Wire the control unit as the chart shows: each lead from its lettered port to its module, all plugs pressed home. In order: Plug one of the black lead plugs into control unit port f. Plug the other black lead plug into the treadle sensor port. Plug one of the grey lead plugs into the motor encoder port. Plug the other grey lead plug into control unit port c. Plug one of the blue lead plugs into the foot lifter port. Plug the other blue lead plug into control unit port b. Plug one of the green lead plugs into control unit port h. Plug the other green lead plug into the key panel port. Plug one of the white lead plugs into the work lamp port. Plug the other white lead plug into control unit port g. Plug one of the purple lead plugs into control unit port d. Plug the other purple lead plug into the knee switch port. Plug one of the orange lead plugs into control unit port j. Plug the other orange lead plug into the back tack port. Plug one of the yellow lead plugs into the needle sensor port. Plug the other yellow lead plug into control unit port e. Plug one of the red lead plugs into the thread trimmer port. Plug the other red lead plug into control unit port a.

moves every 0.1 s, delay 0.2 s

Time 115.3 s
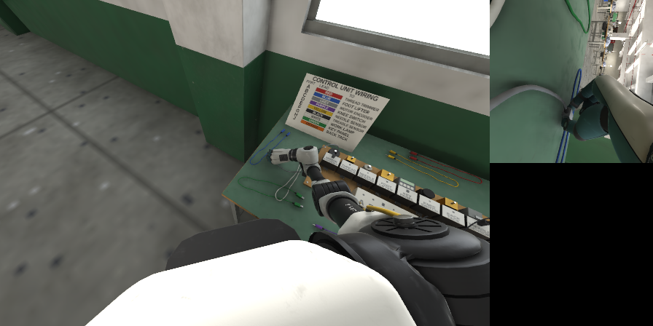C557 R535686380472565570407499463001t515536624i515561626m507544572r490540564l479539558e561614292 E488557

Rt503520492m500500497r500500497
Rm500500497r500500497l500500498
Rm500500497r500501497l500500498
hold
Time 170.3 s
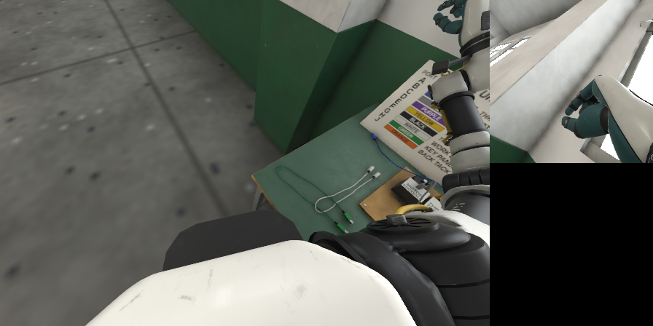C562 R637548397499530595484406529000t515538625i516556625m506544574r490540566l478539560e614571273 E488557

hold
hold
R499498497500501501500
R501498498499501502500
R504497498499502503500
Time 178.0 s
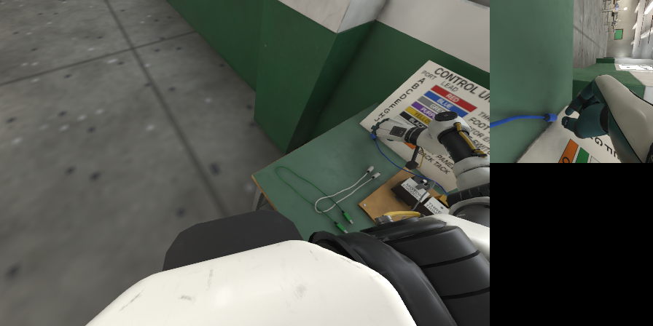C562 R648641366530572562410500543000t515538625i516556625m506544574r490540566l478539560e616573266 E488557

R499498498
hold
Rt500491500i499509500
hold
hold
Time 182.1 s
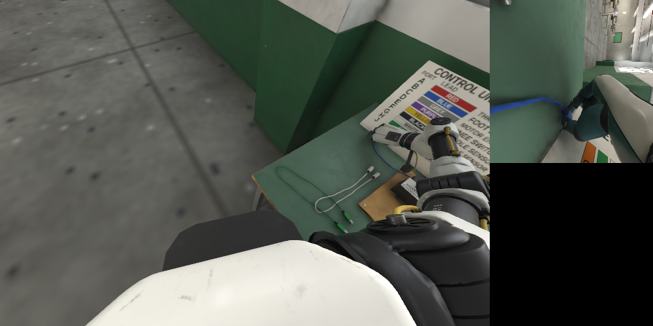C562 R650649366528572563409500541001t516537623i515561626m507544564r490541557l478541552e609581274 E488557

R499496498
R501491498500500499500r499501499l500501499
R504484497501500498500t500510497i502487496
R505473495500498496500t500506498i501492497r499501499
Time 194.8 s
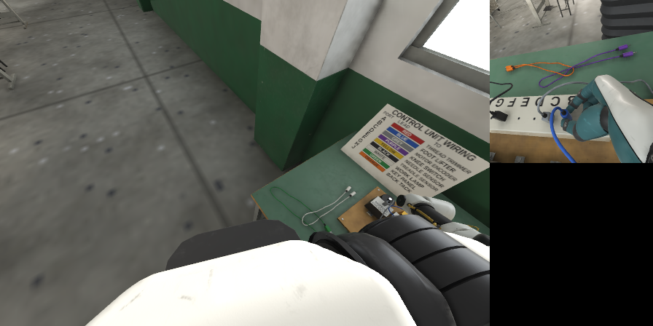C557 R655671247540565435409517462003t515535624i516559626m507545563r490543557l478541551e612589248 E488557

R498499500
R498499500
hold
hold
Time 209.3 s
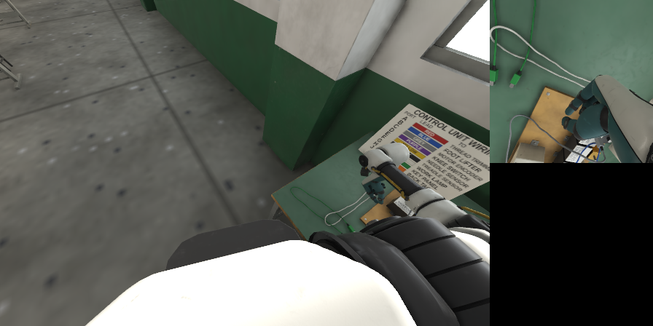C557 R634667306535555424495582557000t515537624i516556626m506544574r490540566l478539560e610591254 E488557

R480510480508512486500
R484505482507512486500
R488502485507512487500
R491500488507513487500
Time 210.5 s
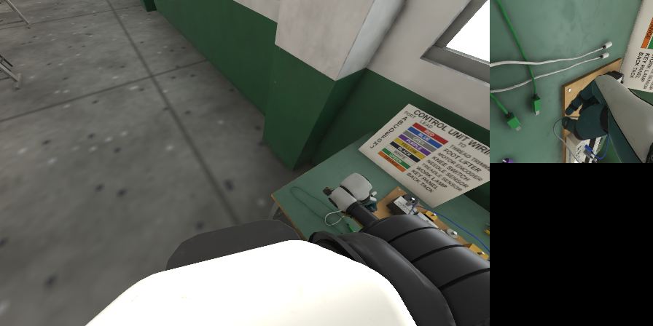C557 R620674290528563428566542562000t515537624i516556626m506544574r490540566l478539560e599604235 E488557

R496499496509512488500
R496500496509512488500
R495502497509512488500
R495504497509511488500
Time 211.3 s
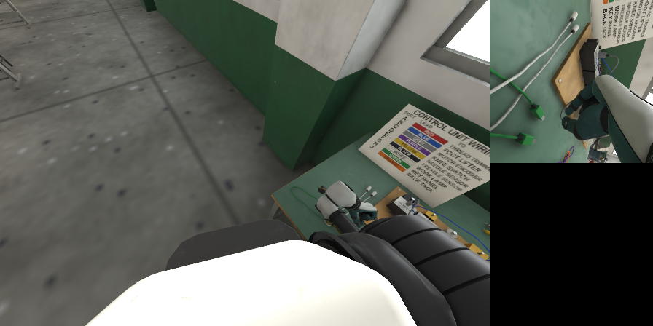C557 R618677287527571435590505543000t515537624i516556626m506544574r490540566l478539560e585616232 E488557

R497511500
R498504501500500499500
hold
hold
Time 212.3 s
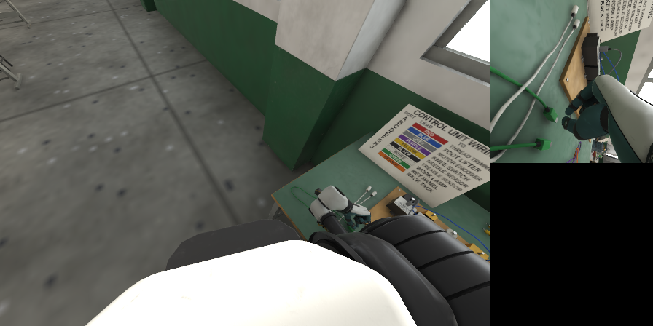C557 R617683287528572436591500541000t515537624i516556626m506544574r490540566l478539560e580619232 E488557

hold
Rt500494500i499507500
Rt500492501i499509500
Rt500493500
Rt500496500
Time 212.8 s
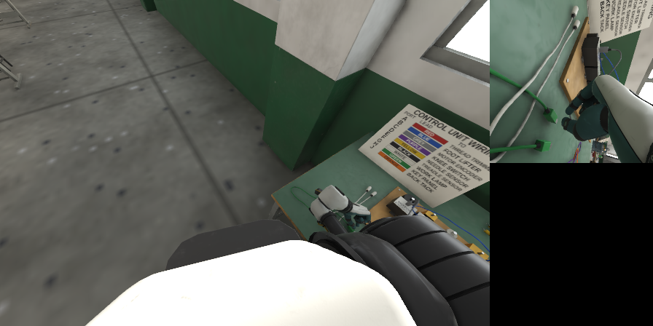C557 R617683287528572436591500541006t515532624i515562625m506544574r490540566l478539560e580619233 E488557

hold
hold
R499499500
R498503500500499500500
R497508499500498500500
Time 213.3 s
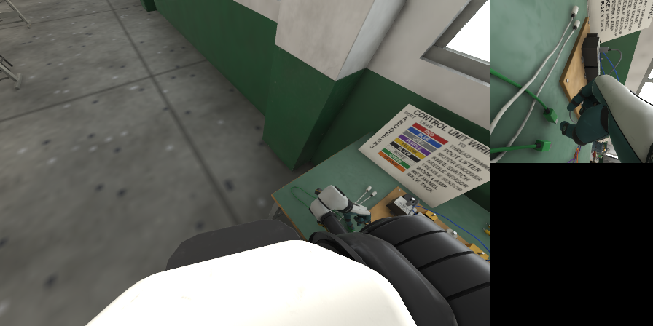C557 R617683287528572436591500541010t515529624i515564625m506544574r490540566l478539560e580619233 E488557

R497511499500497500500
R498512499
R498512500500499500500
R499510501
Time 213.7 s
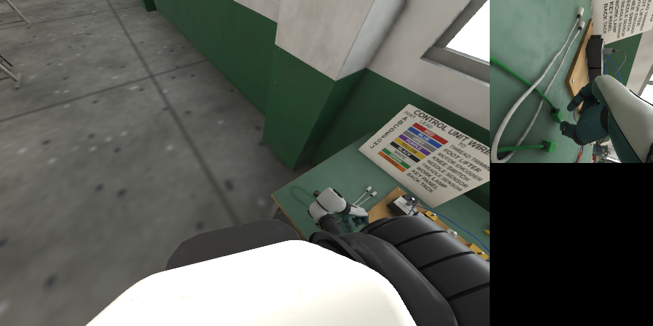C557 R616687287530572437590500543010t515529624i515564625m506544574r490540566l478539560e578620232 E488557

R499506501
R499504500
R499502500
hold
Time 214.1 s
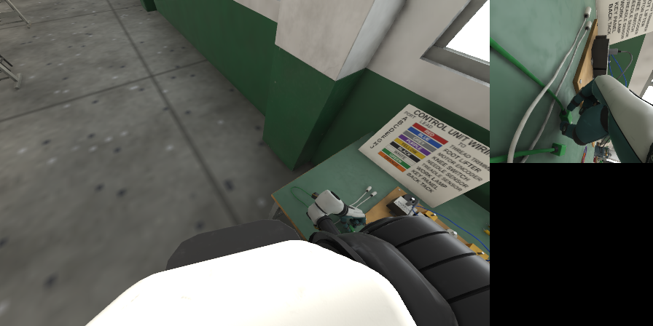C557 R616691287530572437590500544010t515529624i515564625m506544574r490540566l478539560e576621233 E488557

hold
Rt500505500i500495500
R499501500
Ri501494500
Rt500504500i501493499
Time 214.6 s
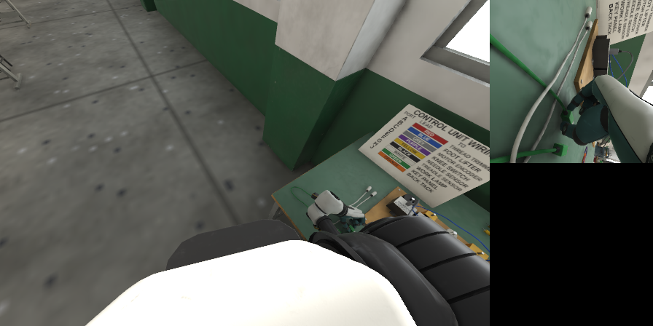C557 R617691287531572438590500544006t515532624i515563626m506544574r490540566l478539560e576621233 E488557

Rt500504500i501492499
Ri501491499
Rt501503499i502492498
Rt502511496i503484494m500500497r500501498l501500498
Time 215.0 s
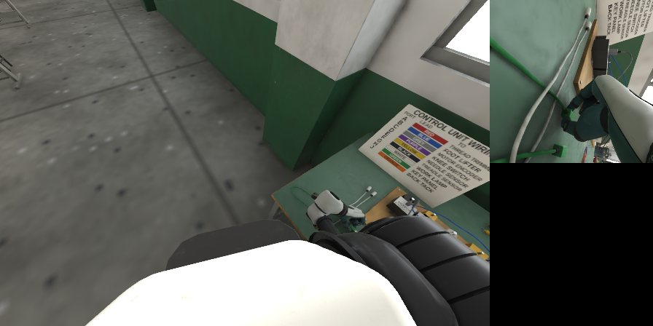C557 R617691287531572438590499544003t515535625i515562627m506544574r490540566l478539560e576621234 E488557

Rt502519492i504477490r500500497
R498501499t502520492i504476490m500500497l501500497
Rm500500497r500500497
Rm500500497r500500497l501500498
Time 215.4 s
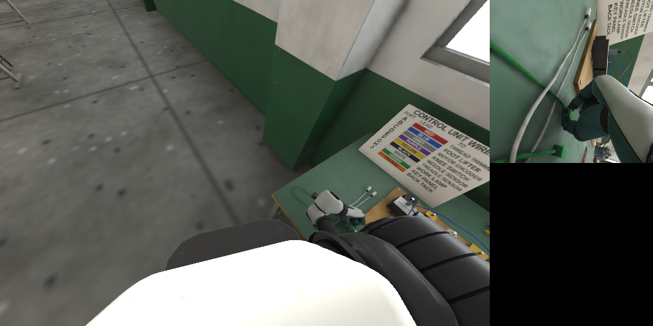C557 R617691287531572438590499544000t515536624i515560626m506544572r490540564l479539558e576621234 E488557

Rt503519493m500500497r500500497l500500498
Rm500500497r500500497l500500498
hold
Ri494484493m500500497r500501497l500501498
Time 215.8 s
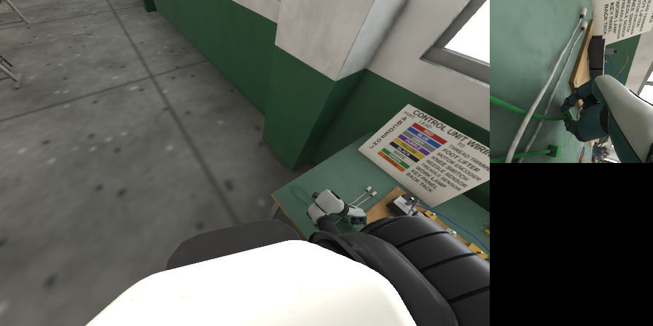C557 R618689288532571438590498544000t508538623i526554625m506544568r490540561l479539555e577621235 E488557

R499499501500500500500
Rm500500497l500501498
Rt510519494i495483492m500501498r499501498
hold
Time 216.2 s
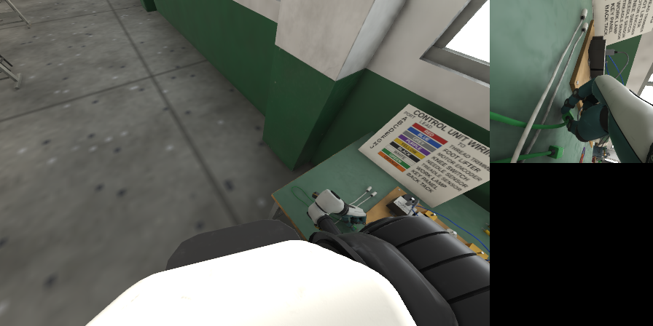C557 R618689288532571438590497544000t507538623i525554625m506544565r490541558l479540552e577621234 E488557

Rt510519493i495481491m500501499r500501499l500501499
R499498500
Rr500502499
hold
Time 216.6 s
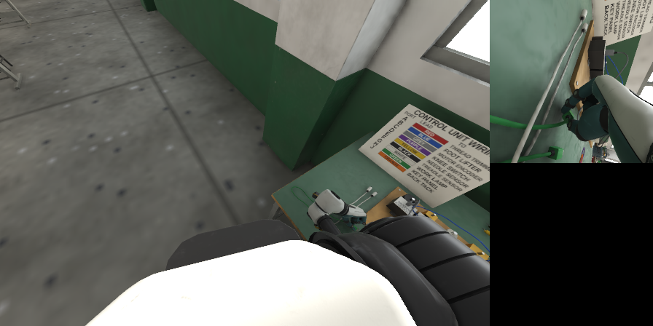C557 R618689287532571438590498544000t506539623i523555626m506545563r490542556l478541551e576621233 E488557

hold
Rt510518494i498479490
Rt505509498i498489496
Rt501500500i501500500
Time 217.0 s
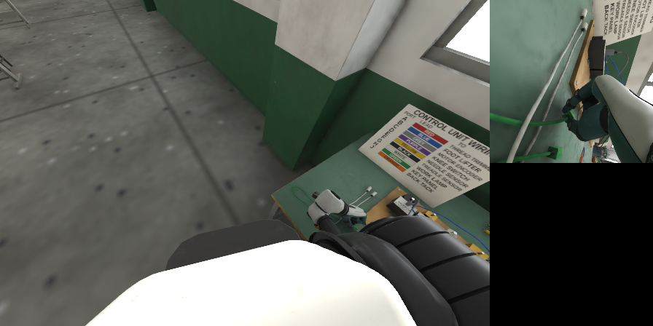C557 R618689287532571438590498544000t506539622i522555626m506545563r490543556l478542551e576621233 E488557

Rt501499500i503502500
Rt500497500i501504500
Rt503488500i500512499m500499503r500499502l500499502
Rt506487501i497512499m500498507r500500504l500499503
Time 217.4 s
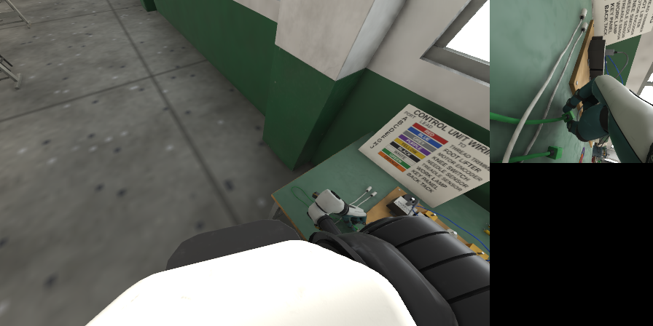C557 R618689287532571438590498544000t505536623i522558626m506545563r490543556l478542551e576621233 E488557

Rt507491501i496508500m500498507r500498504l501497504
Rt506497501i495502500m500499507r500498506l501499505
Ri496500500m500500505r500498505
Rr500500504l500500503
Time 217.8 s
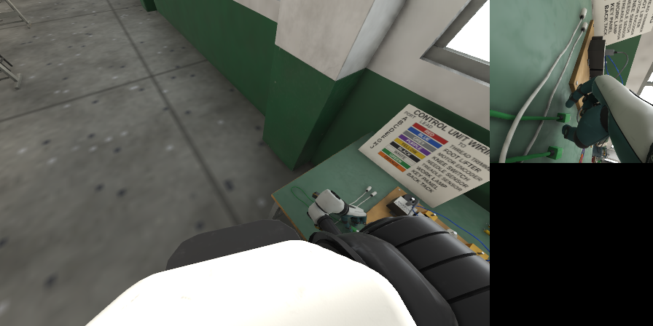C557 R618689287532571438590498544017t512524624i519570626m506543570r490542560l478539555e576621233 E488557

R498498500r500500502
R495498498500500502500t501500500i499499500r500500502l500500502
R495494498500500503500
R497488499
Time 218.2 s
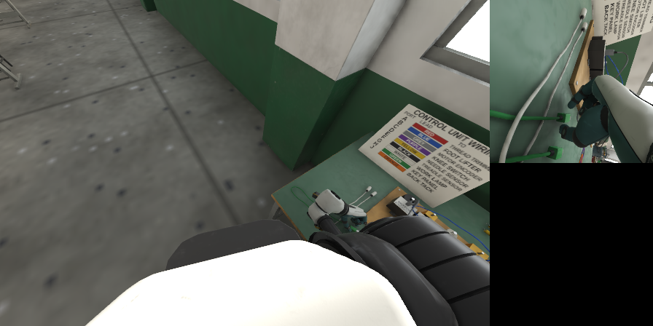C557 R617689287532571438590498544017t514524624i516569626m506543574r490541564l478539558e577621233 E488557

R499484501
R499484500
R499489500
hold
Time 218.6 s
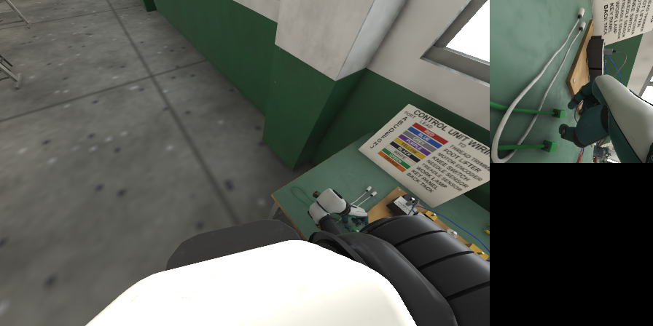C557 R616684287530572438590500544016t515524624i515569626m506543574r490541566l478539560e580619231 E488557

hold
R499499501500499500500t500501500i500498500
R499500500500495500500t500503499i500496499
R499501499500490500500t501510498i501490497m500500499r500500498l501500498
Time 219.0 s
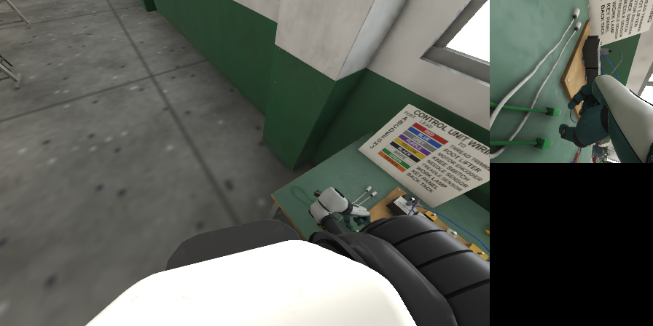C557 R616683287531572438589500545016t515525624i515568626m506543574r490541566l478539560e580618231 E488557

R500503498500486499500t500503499i500496499m500500501r500499500l501500500
R500505498500483499500t501507499i501493499m500500499r500500499l500500499
R500507497500482500500t501511497i502489497m500500497r500500497l500500497
R500508498500483500500t500498501i500502501m500501501r500500501l500500501
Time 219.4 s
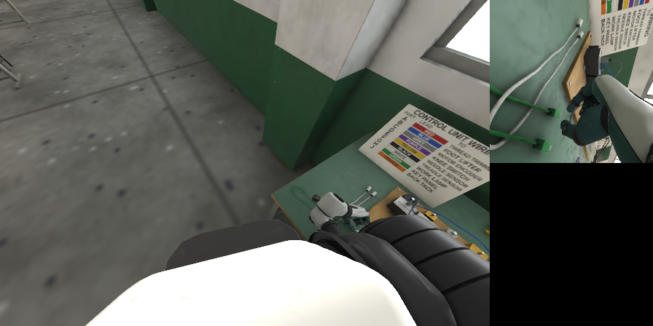C557 R617685286541572444581500559007t515531623i516562624m506543574r490540565l479539559e580617225 E488557

R500510499500488500500t499493502i498508502
R499511500500493500500m500500502r500500502l500500502
R499510500m500500501r500500501l500500501
R499507501
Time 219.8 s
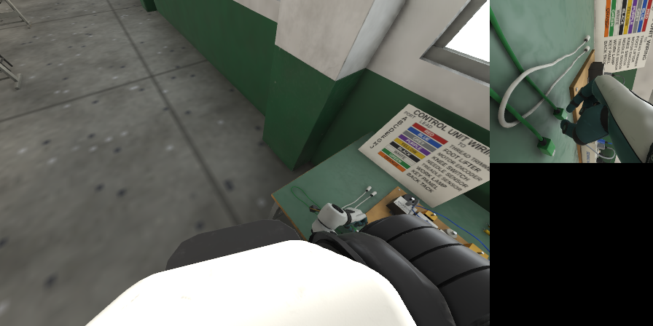C557 R618690286551572452569500573011t515528624i515564625m507544574r490540566l479539559e579616221 E488557

hold
Ri500501500
Rt501501500
hold
hold
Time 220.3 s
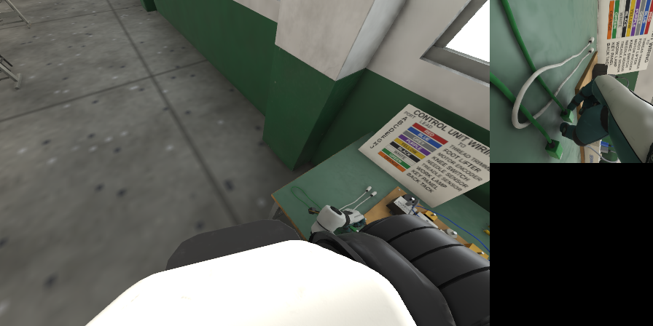C557 R618691286551572452569500573012t514528624i515565625m507544575r490540566l479539560e578617221 E488557

R500500500t501505500i501496500
hold
Rt501505500
R499501500t501505500i501495500
Rt501505500
Rt501505500i501494500
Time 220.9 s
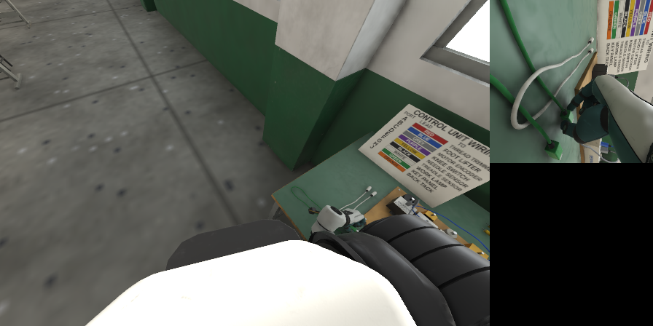C557 R618691286551572453568500573007t514532624i515563626m507544575r490540566l479539560e578617221 E488557

R499501499t501505500i501493500
Rt501504499i501494498
Rt501511496i502486495m500500497r500501498l500500498
Rt502519492i504479491r500500497l501500497
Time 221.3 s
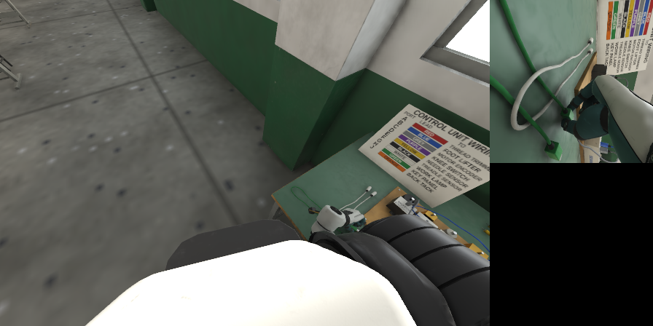C557 R618691286551572453568499573002t515535625i515562627m507544575r490540566l479539560e578617221 E488557

Rt502520491i504477490m500500497
Rt502519492i504476490m500500497r500500497l501501497
Rt502519493m500500497r500500497
Ri504477491m500500497l500500498
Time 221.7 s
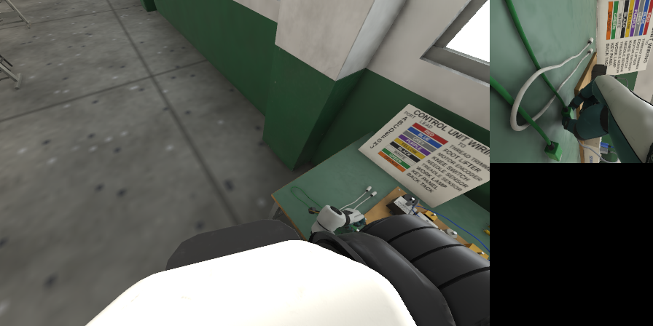C557 R618691286551572453568499573000t515538623i515561626m507544572r490540563l479539557e578617221 E488557

R497502500m500500497r500500497l500500498
hold
R499498500t504520492m500500497r500501497l500501498
R500493499498499500500
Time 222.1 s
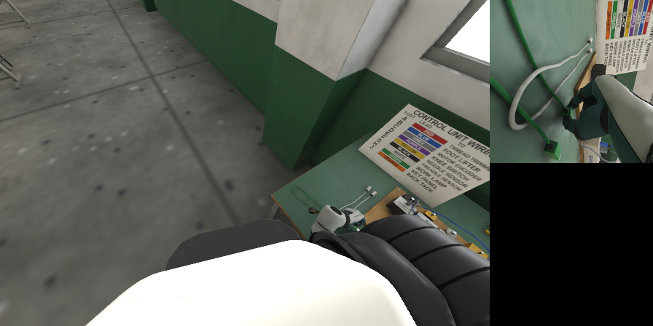C557 R618691286551572453569499573000t514537624i515560626m507544567r491540559l479540554e578617221 E488557

R501485499496498500500t503520492m500500497l500501498
R502479498493496499500t502514495i503483494m500500497r499501498
R502477497489493499500t501509497i502489496m500501498
R502477496486491499500t500509497r499501499l500501499
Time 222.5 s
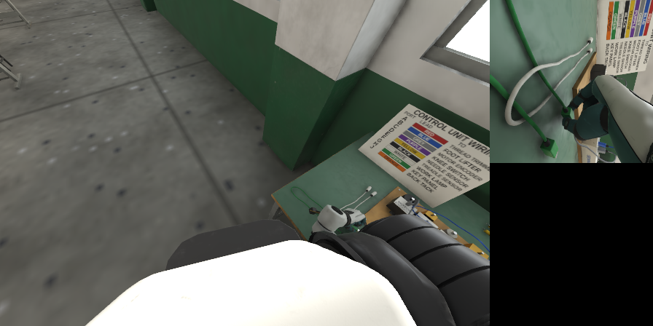C557 R618688286552570451567502574000t514537624i516560626m507544564r491541557l478541552e581614220 E488557

R502479496483490499500r500502499
R503482496483490498500
R502484496482489499500
R502485496482489499500
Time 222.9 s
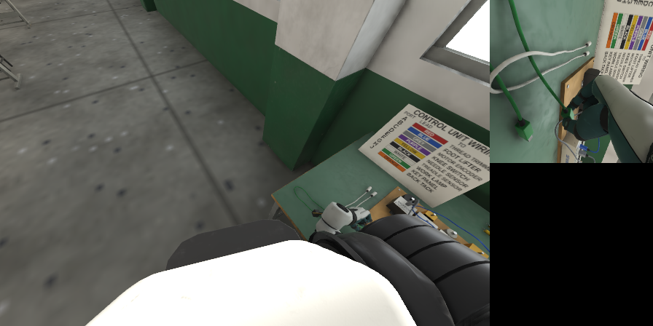C557 R620678283560557445556519581001t514537624i516561626m507545563r490543556l478542551e586611219 E488557

R502486497483489499500
R503486497482489499500
R503486497482490499500
R502487498483490499500t499510497
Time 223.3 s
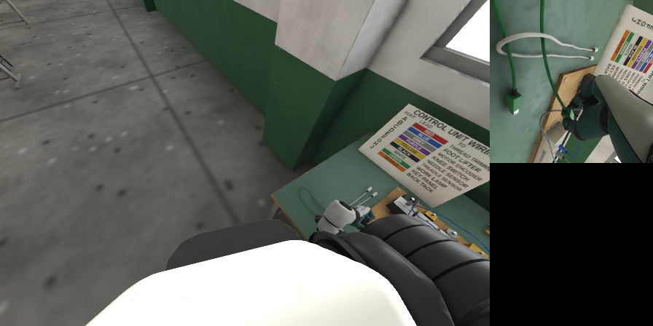C557 R622673282569544443545536582001t514537624i516561626m507545563r490543556l478542551e589608218 E488557

R502488498483489499500
R502488499483489499500
R502488499482489499500
R502488499482489500500
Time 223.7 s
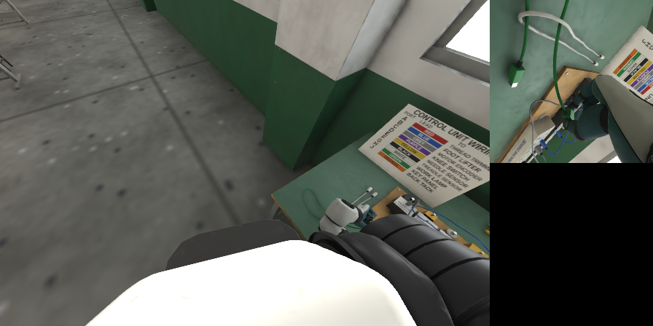C557 R624668280578530445533555576001t512537624i516560625m507545563r490543556l478542551e591607219 E488557

R503488499483490500500
R503488500483490499500
R503488501483489499500
R502488501482489500500
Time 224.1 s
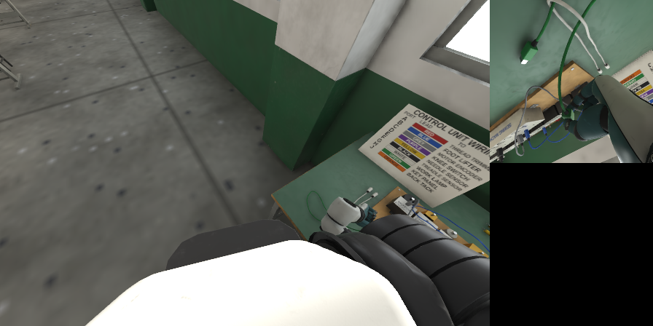C557 R625663280586517451523572565001t512537624i516560625m507545563r490543556l478542551e593605219 E488557

R502487501482489500500
R502487503483489499500
R503487503483489499500
R503486503483489499500
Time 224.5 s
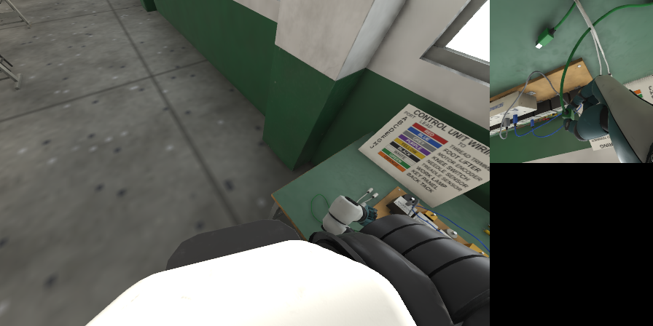C557 R627658281593506463514586548001t512537624i516560625m507545563r490543556l478542551e595603219 E488557

R502485503482489499500
R502485504483489499500
R503484504483489498500
R503483504483489498500
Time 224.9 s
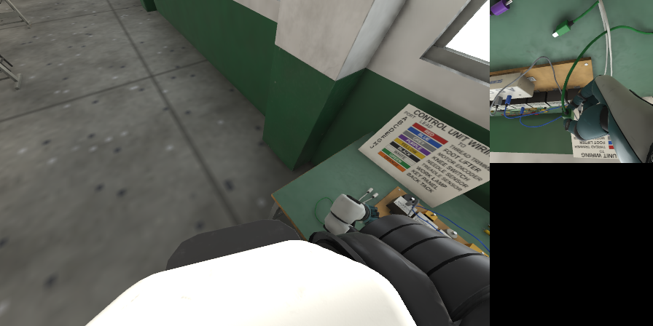C557 R629652282597497477509596528001t512537624i516560625m507545563r490543556l478542551e598600220 E488557

R503482503483489497500
R503482503483489497500
R504484501483490497500
R503485500483490497500
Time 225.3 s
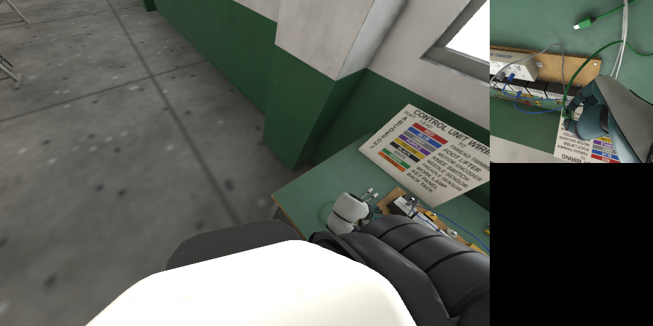C557 R630646284599491494509599506001t511537624i516560625m507545563r490543556l478542551e603595221 E488557

R503487499482490497500
R502488499482490497500
R502489499482490497500
R501490498483490497500
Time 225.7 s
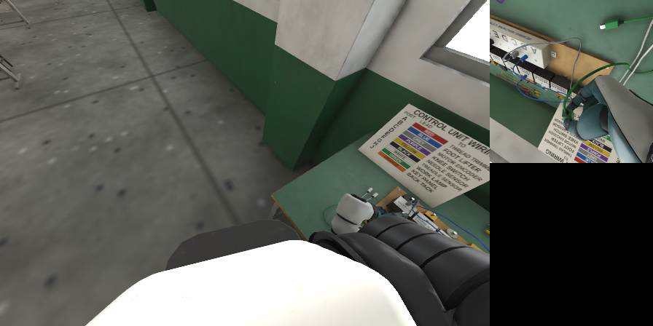C557 R632640285599488512514598483001t511537624i516560625m507545563r490543556l478542551e607589222 E488557

R500492498483491498500t504509498
R500493498484492498500
R500494499486493498500
R500495500489494498500
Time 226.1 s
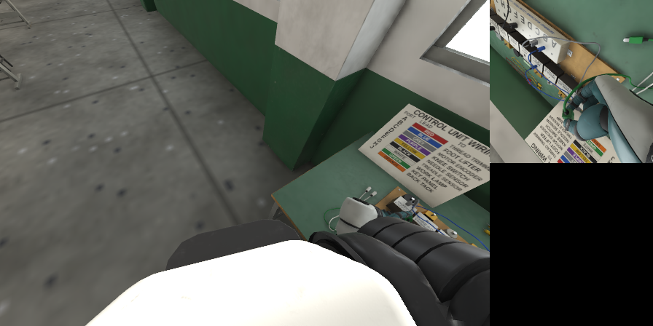C557 R633637284596490528520591463002t512536624i516560625m507545563r490543556l478542551e611584223 E488557

R499496500491496499500
R498497500494497499500
hold
hold
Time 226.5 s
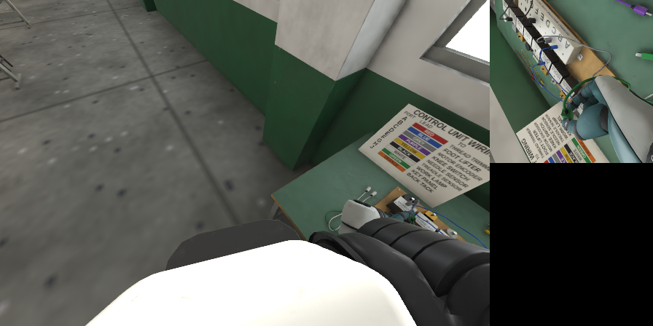C557 R633636284593493536525584451002t514536625i516560625m507545563r490543556l478542551e612581223 E488557

hold
hold
hold
R498499502
hold
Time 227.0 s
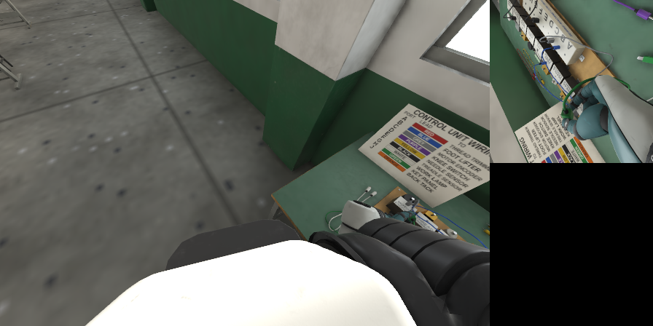C557 R633636284593493537526583451002t514536625i516560625m507545563r490543556l478542551e612581223 E488557

hold
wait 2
B499500500
B496498500
B491496500
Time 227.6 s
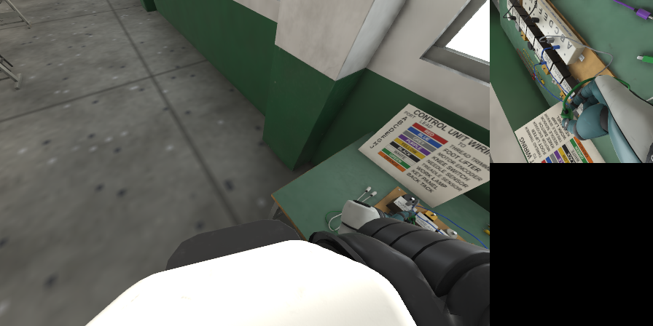C557 R633636284593493537526583451002t514536625i516560625m507545563r490543556l478542551e611582222 E488557

B486494500
B481492500
B477490500
B472488500
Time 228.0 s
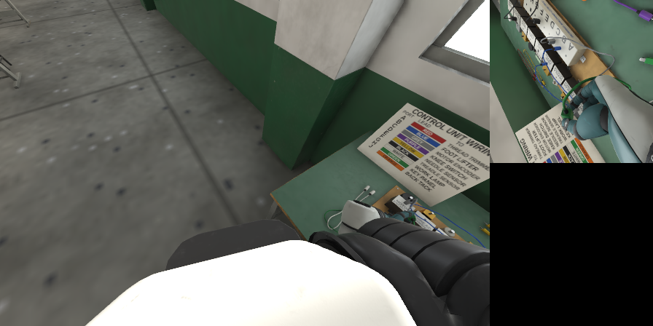C557 R634636284593493537526583450002t514536625i516560625m507545563r490543556l478542551e613582221 E488557

B469487500
B464485500
B461483500
B458481500
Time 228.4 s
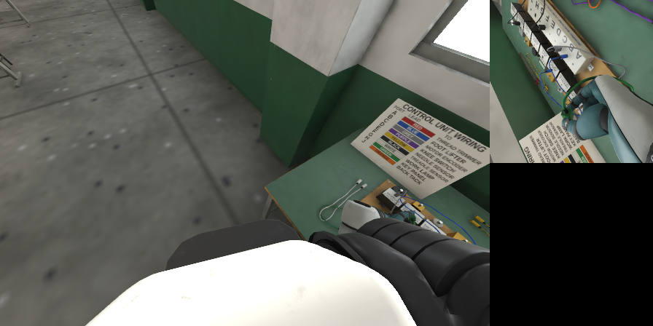C557 R633636284593493537526583451002t514536625i516560625m507545563r490543556l478542551e613582221 E488557

B456481499
B453480499
B451479500
B450478500
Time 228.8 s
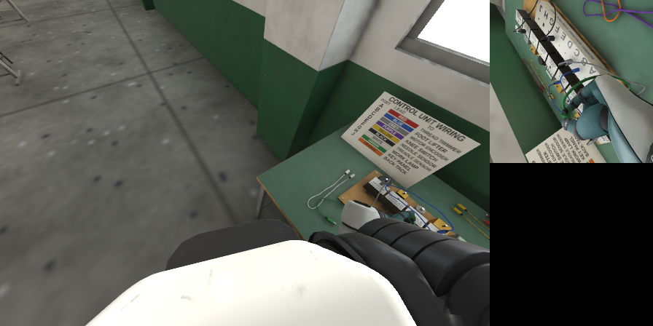C557 R633636284593493537526583451002t514536625i516560625m507545563r490543556l478542551e613582220 E488557

B449478500
B450479500
B449479500
B450479499
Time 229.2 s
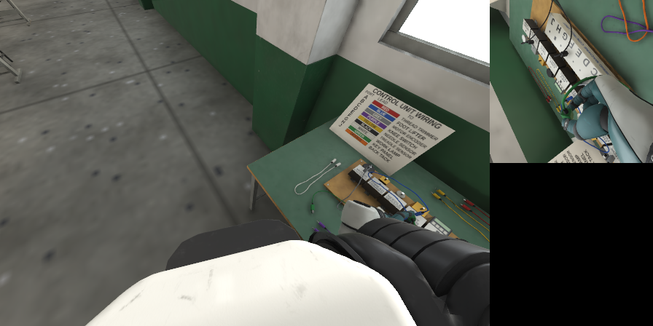C557 R633636284593493537526583451002t514536625i516560625m507545563r490543556l478542551e613582220 E488557

B452479499
B453479500
B454480500
B458482500
